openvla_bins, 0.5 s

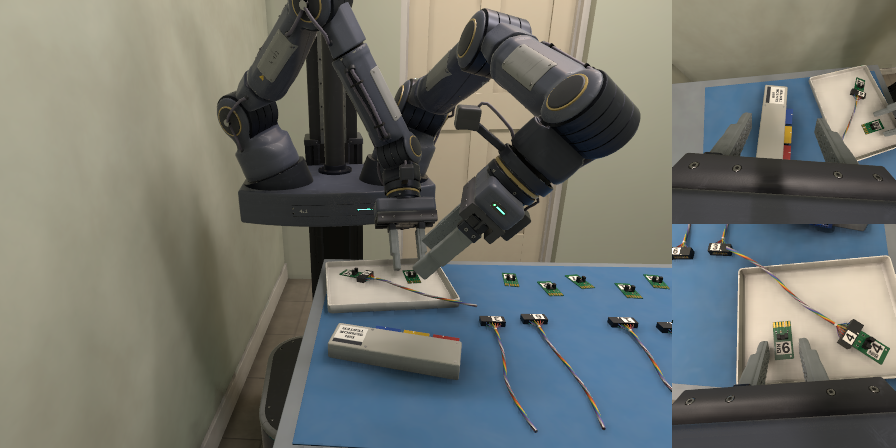R 134 71 807, 4 95 -29, -100 3 -4, 35. L 116 34 544, -62 64 45, 30 -34 89, 75. Camera 374, -3 -94 -35

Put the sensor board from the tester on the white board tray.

101 65 114 127 128 127 174 128 128 128 128 128 128 174
